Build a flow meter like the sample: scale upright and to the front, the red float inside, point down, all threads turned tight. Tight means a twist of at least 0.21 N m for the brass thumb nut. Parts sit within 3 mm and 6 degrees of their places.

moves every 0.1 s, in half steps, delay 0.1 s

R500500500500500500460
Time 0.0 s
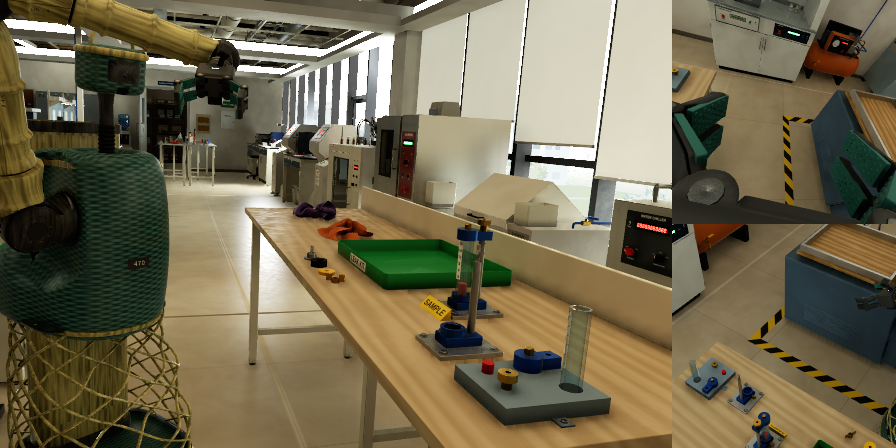C510 R435491537507551414400497490112e326442533

R500504493503498500460
R499512483506496501460
R499528463514490502460
R497542444521484504473
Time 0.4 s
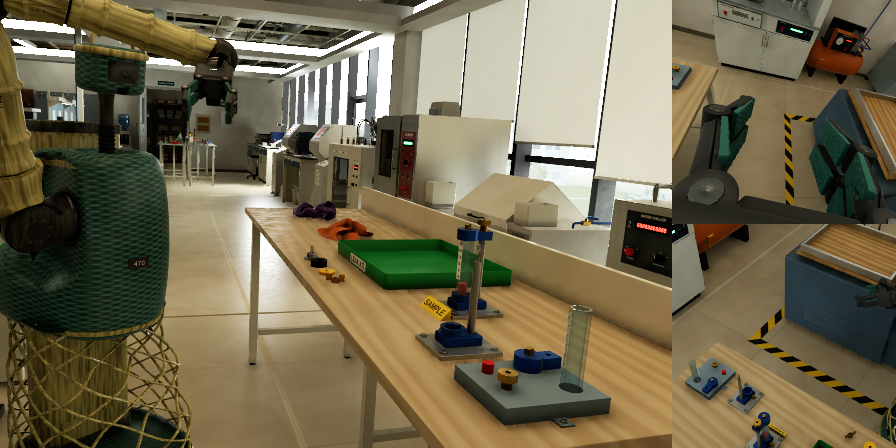C510 R435493535509554416401497488065e325442530

R495552428526480505500
R496554425529478505500
R495552428529476505500
R495550431528476504500
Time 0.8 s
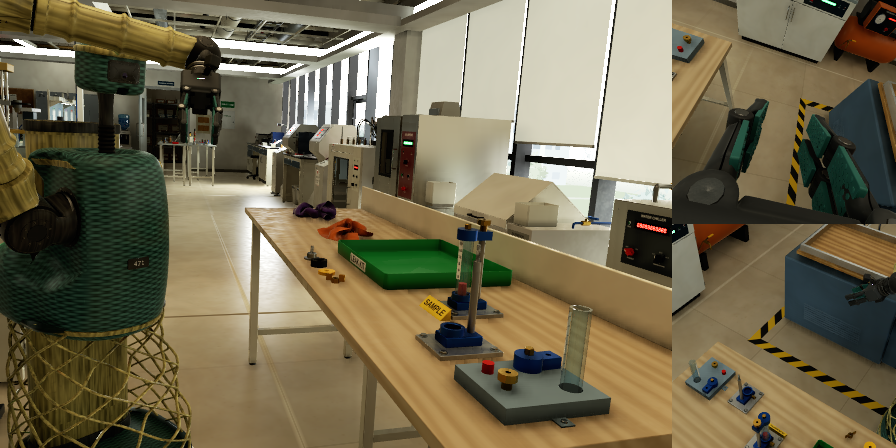C510 R435504520518570430404497473045e318452511

R493546435527476502500
R493544438528476501500
R491540439528476501500e453584415
R489534440528474501500
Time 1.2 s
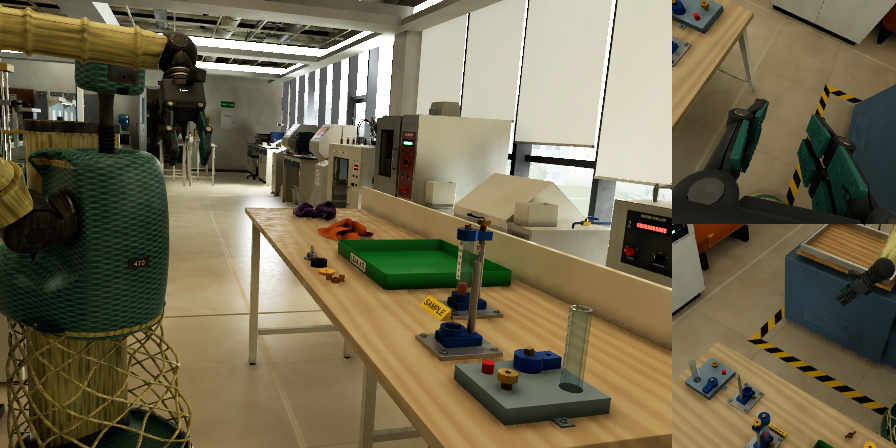C510 R433514506527583451410503456045e308467491

R489530443527474499500
R487528447526474498500
R486524448526474498500
R484520447526474498500
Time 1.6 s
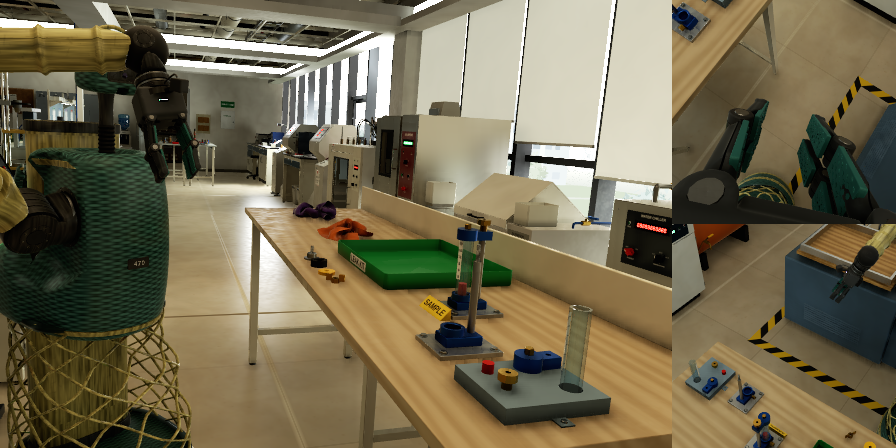C510 R430521492536591478422516439045e295489474

R484516449525474496500
R484512452523476497500
R486508463519480498500
R492504476513486497500
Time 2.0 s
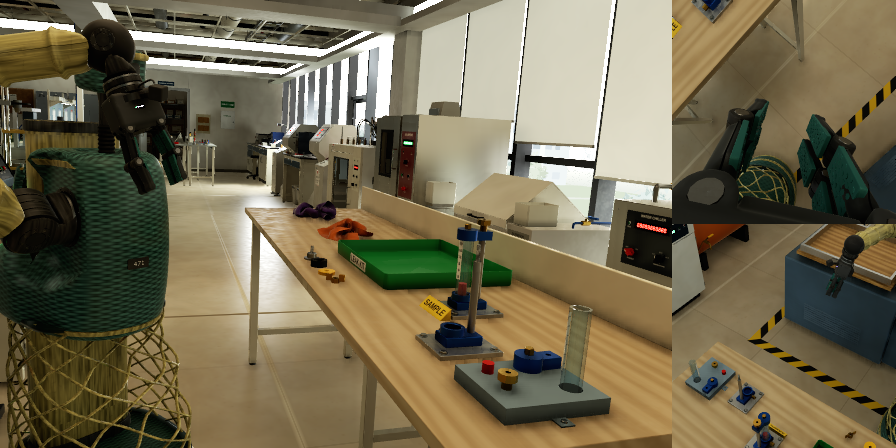C510 R427523483539592498433527431045e290500468

R494500489508492497500
hold
hold
hold
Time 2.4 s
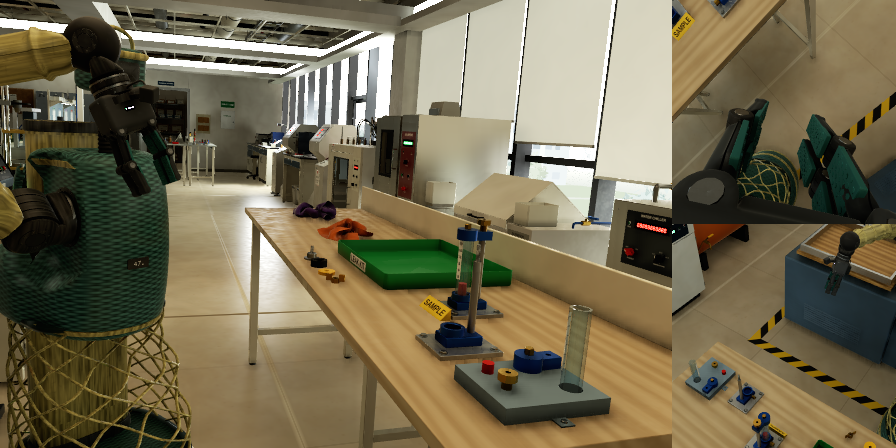C510 R426524481541591505437532429045e287505466

hold
hold
R501500502
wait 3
B503500501
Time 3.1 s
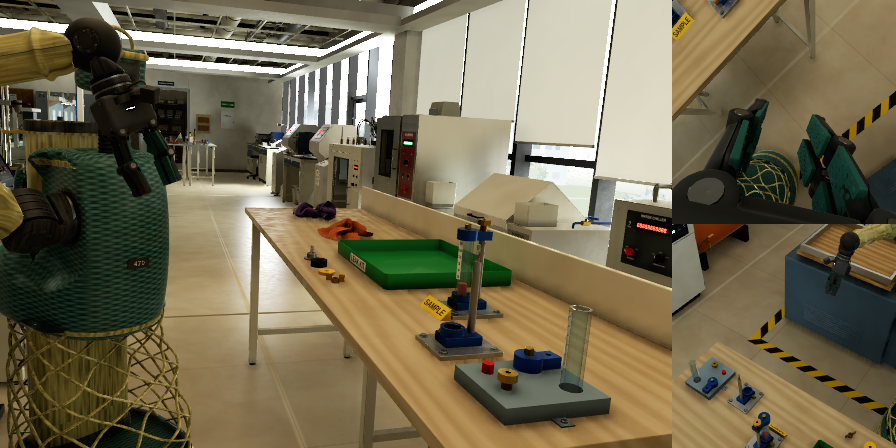C510 R426524481541591504437532429045e287505466

B511500503
B522500506
B532500510
R504502499 B542501513
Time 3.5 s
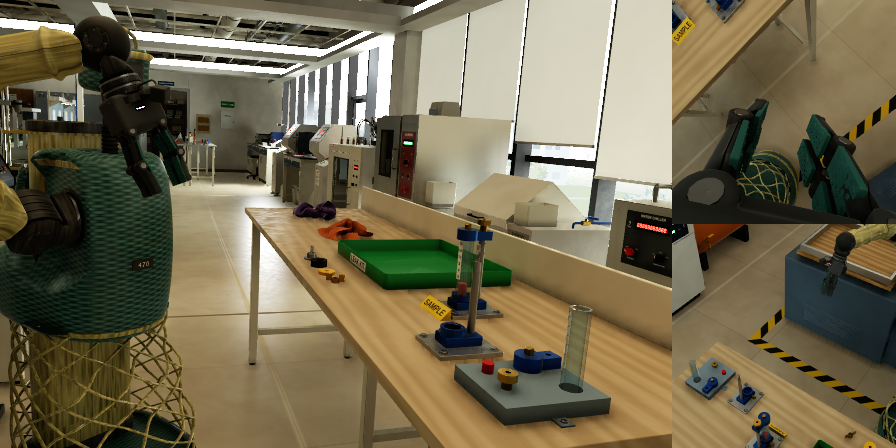C510 R435524477541591505438532428045e297505460

B551501515
B558501516
B563501518
B566501519
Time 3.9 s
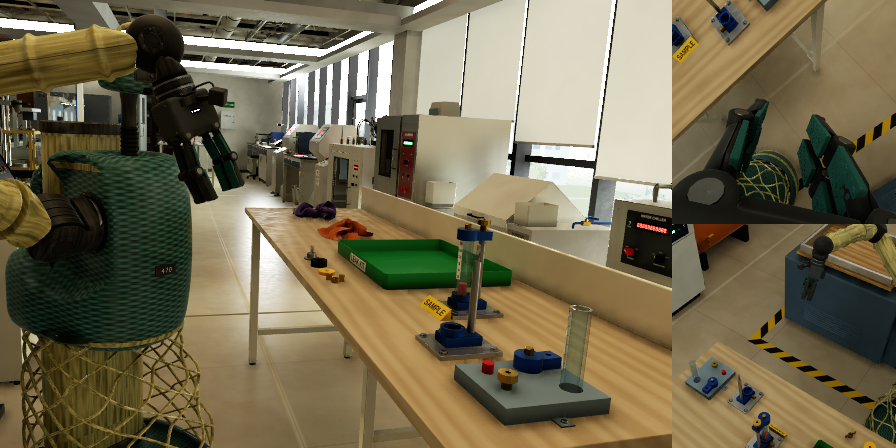C510 R458524469541591507442532425045e317505448

B567501519
R502500503 B567501520
B565501519
R501500502 B560501518
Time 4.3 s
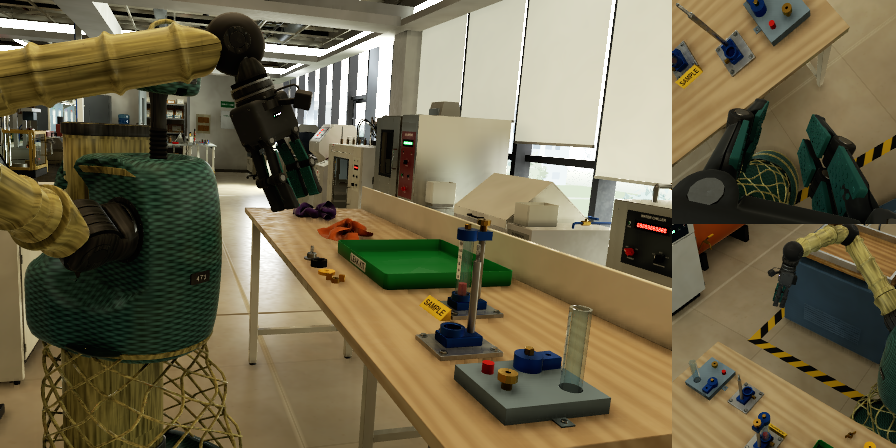C510 R490524458540591509446532422045e350505430

B554501516
B546501513
B537501510
B526500507
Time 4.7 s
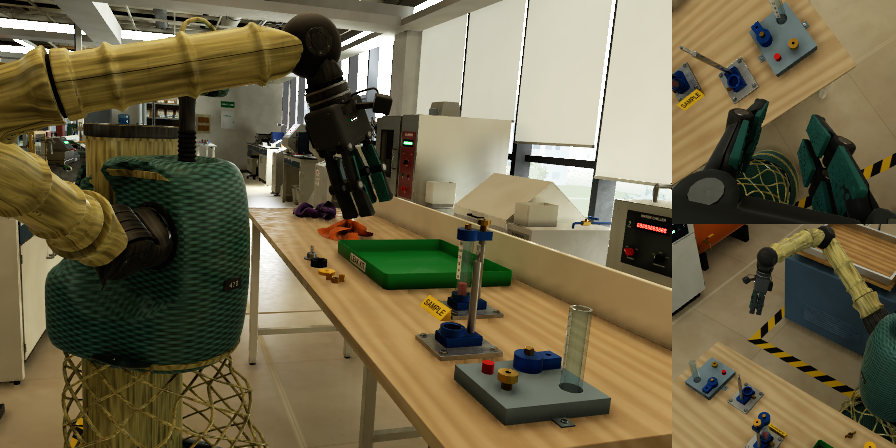C510 R516524452539591511450532420045e379505416

B515500504
hold
hold
hold
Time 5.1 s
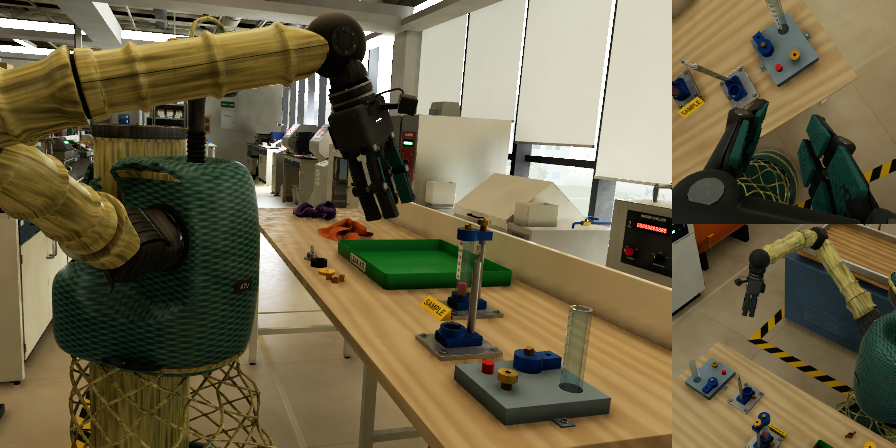C510 R522524450539591512450532419045e388505412

hold
hold
hold
E500501
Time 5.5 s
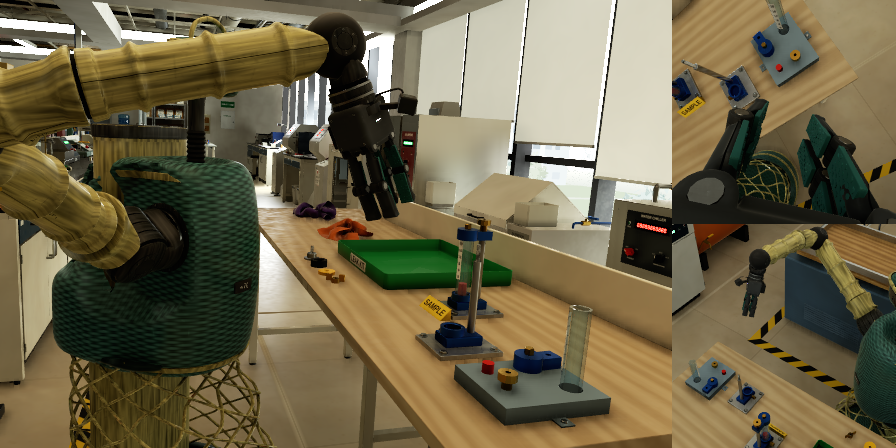C510 R522524451539591512451532419045e388505412

E495514
E486540
E476566
E472577
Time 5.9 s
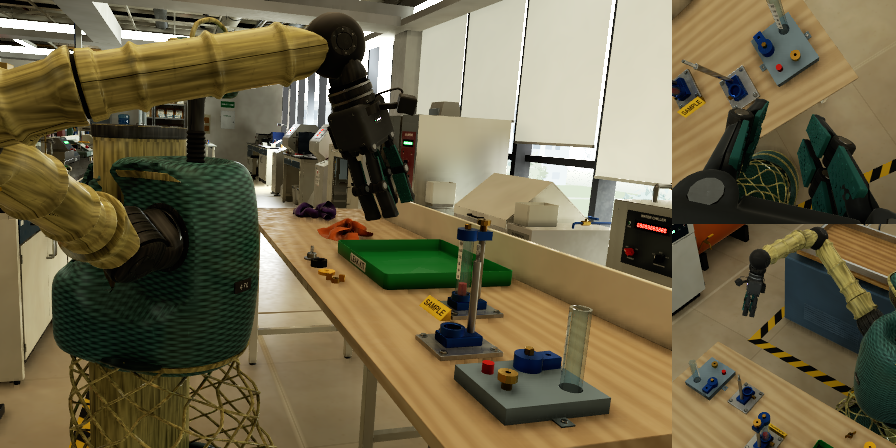C510 R522524451539591511451532419045e388505412

E477563
hold
hold
hold
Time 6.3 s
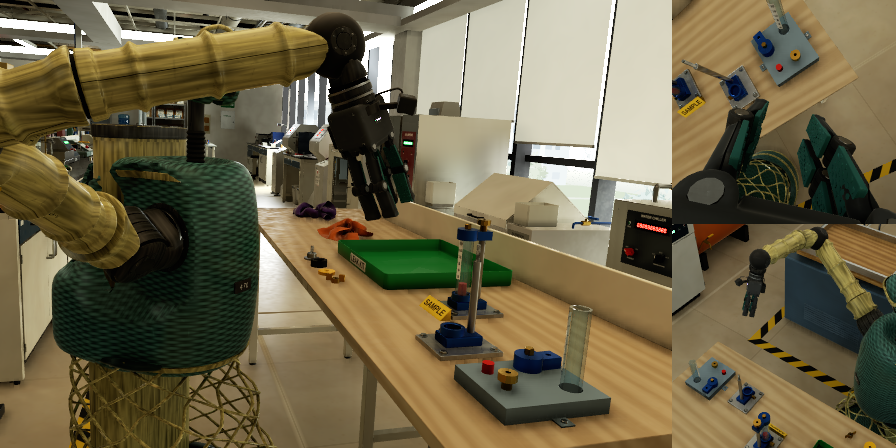C510 R522524451539591511451532419045e388505412

hold
hold
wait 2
R509510503497496499500
R519522504495490496500
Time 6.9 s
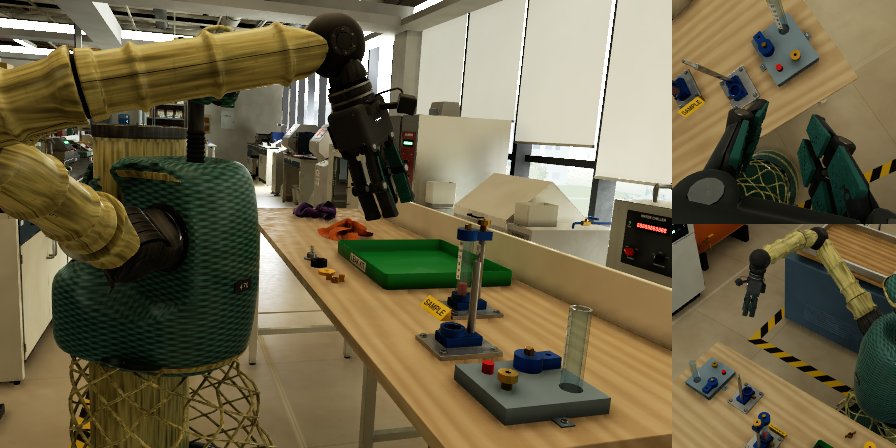C510 R522524451540591511451531419045e388505412

R535542505492480496500
R546558507488472494500
R556568510484468491500
R558570511484468491500
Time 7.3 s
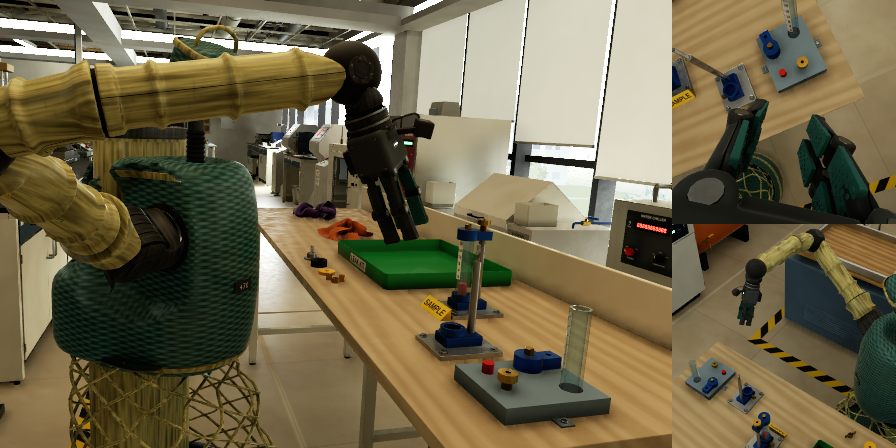C510 R530534452541590512466527410045e393506411

R559570508484468491500
R559570508485466489500
R560572510485466489500
R559572508484466491500
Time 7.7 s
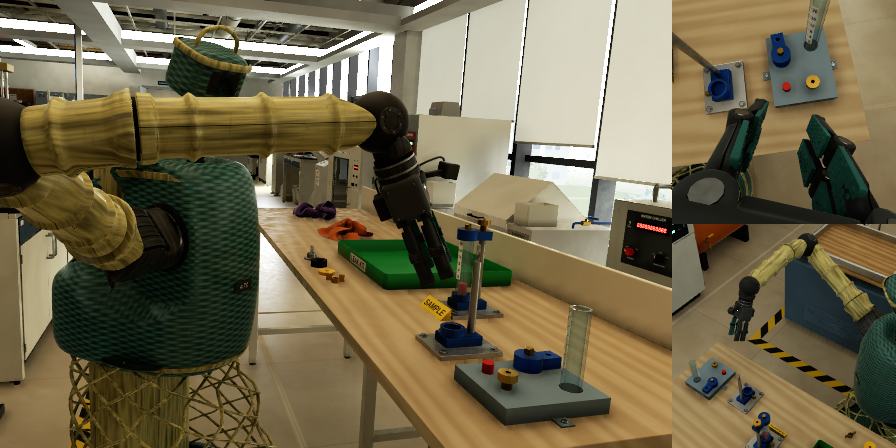C510 R543550454544589512491517402045e402510410

R560570510484466491500
R557570509485468489500
R555568509486470490500
R549564508487474492500e547528497
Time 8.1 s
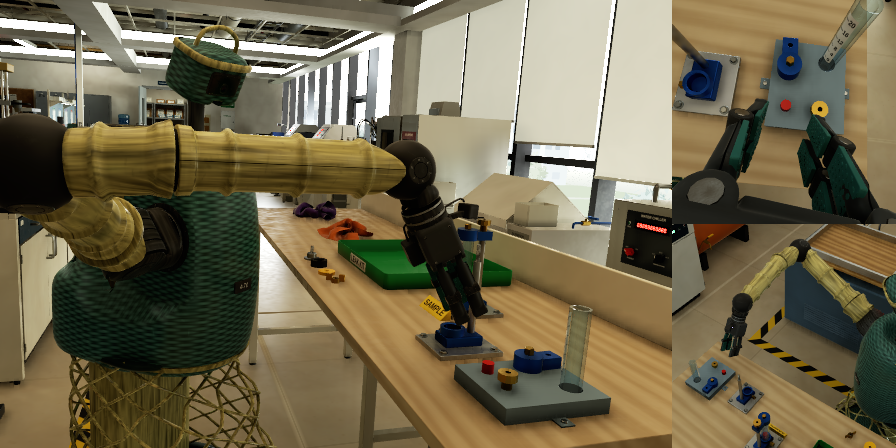C510 R555565456547587513516506402045e413514409

R539548507491484494500e535522498
R522530504495492496500
R508512502
hold
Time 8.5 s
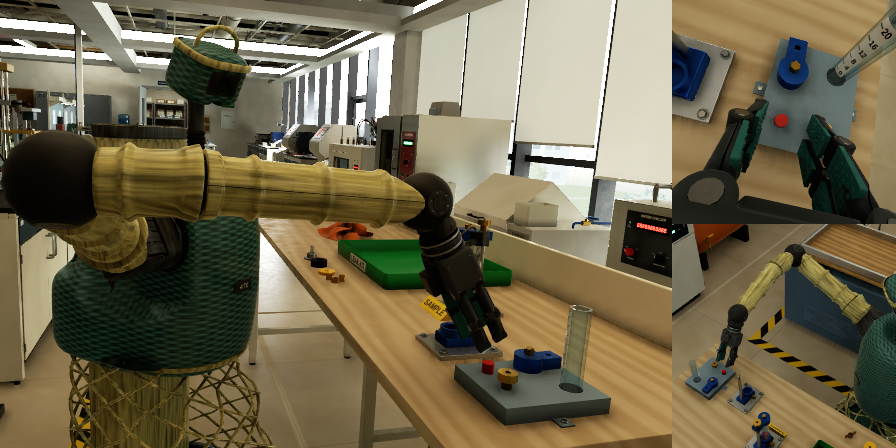C510 R562574457548587513527500404045e421518408

hold
hold
R508510504
R516524506
R523542509
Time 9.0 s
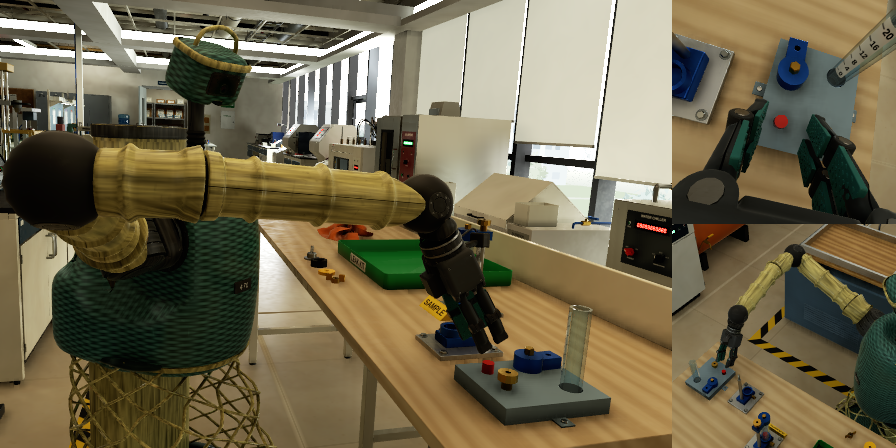C510 R563576457548587513527500404045e423519409

R526548509
R522538507502500499500
R515524504
R507510503
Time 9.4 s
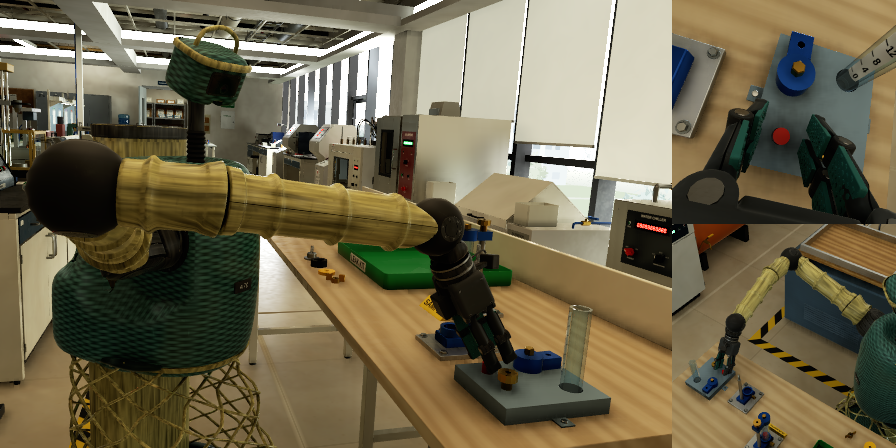C510 R568584459548587514527500404045e428521409

hold
hold
hold
hold
hold
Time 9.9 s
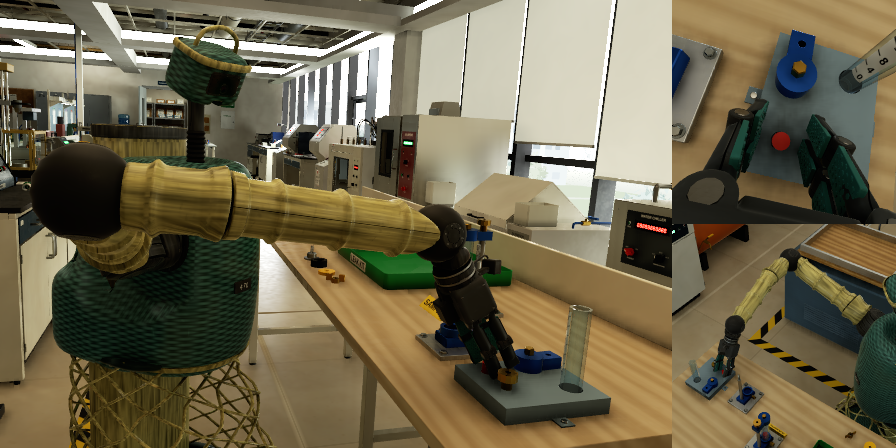C510 R569585459548586514527501404045e429521409

R501500502500500500460
R501500502500500500460
R500500500498500501460
R498498501
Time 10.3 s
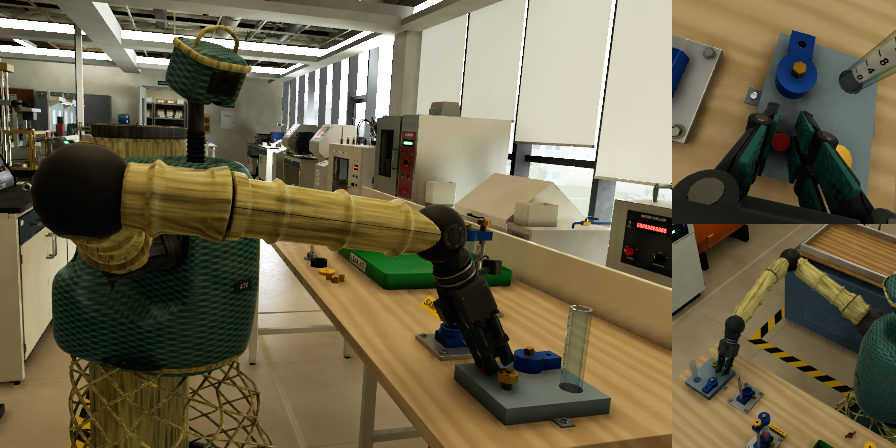C510 R569585459548587514527500404018e429521409

R499498503500500500500
hold
R500494500
R500484500
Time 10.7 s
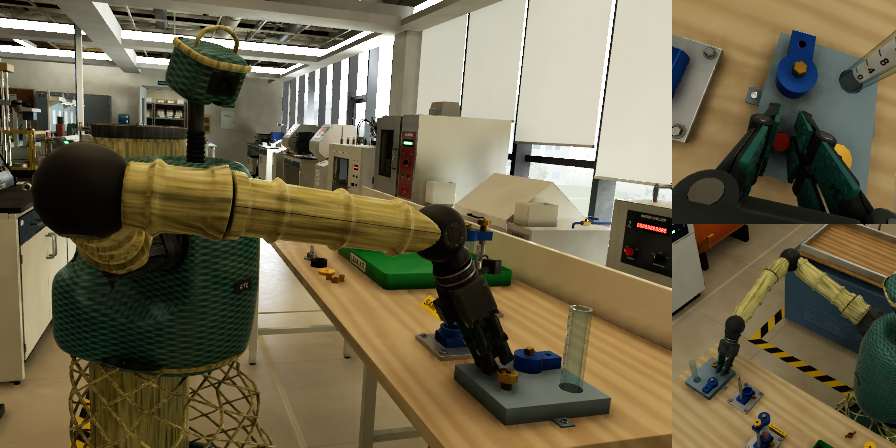C510 R569585459548587514527500404018e429521409

R499470506
R497458517
R493458539
R488468564
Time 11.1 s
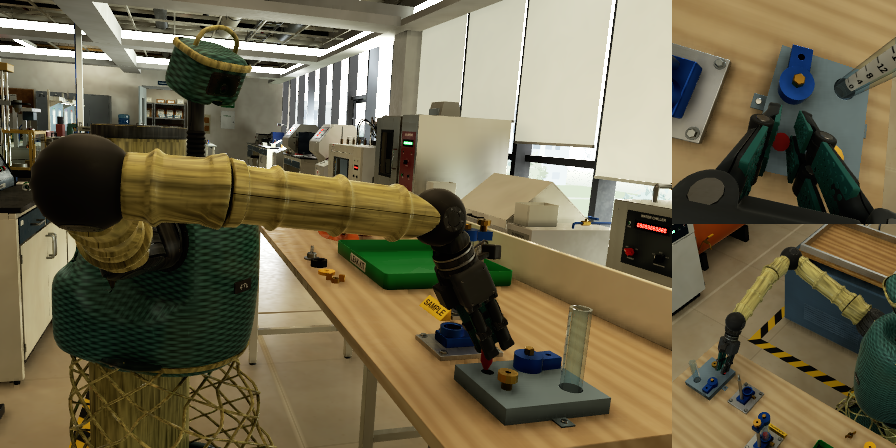C510 R568578461548587514527500404018e428519410

R484478586
R482484600
R481486606e525472519
R481490603503498501500e526474521
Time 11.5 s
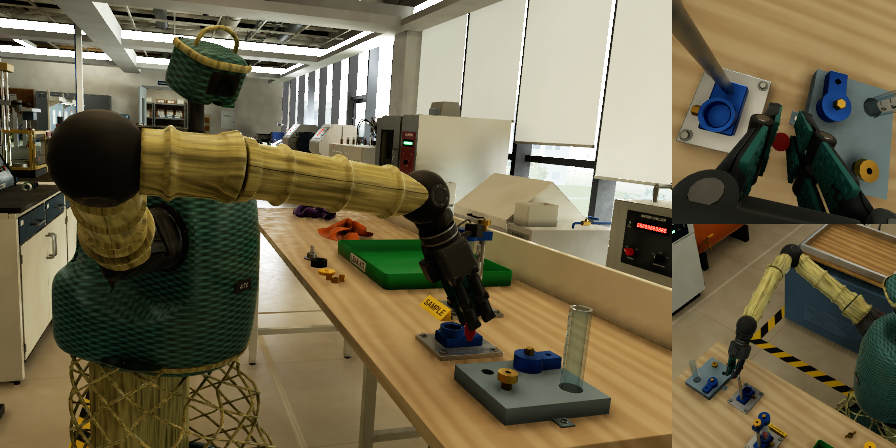C510 R564574480548587513527500404018e431512414

R485496588e528476522
R492504569e527482518
R499512544e524492513
R503516522e516500506
